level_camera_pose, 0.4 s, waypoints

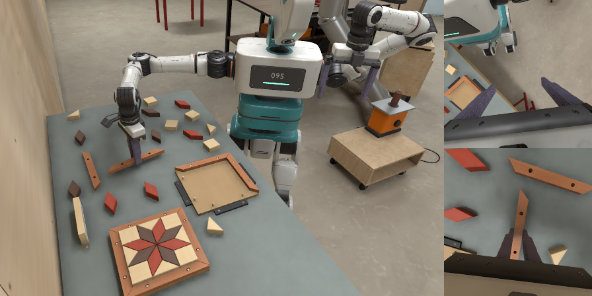R -288 766 896, 0 100 0, -61 0 79, 23. L 414 485 916, 0 100 0, 100 0 -9, 128. Base. Camera 1657, 3 62 79, 100 -4 0
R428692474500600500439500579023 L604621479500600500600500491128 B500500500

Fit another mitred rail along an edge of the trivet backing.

R441682466500600500440500580013
